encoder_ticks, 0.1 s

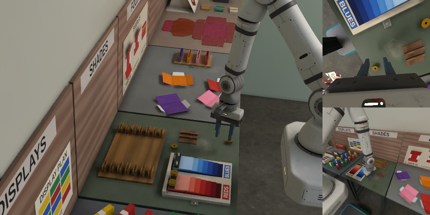R joints 29 37 137 4 7 75, 367 -168 65, 1 1 -100, 95 -31 0, 40. Torso joints 603. Base. Camera 413 1366 1067, 11 -85 -51, -99 -16 5
2377,2465,3603,2096,2124,2901,40,603,0,0,2048

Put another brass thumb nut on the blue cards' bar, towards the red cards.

2439,2491,3594,2049,2106,2783,40,603,0,0,2048
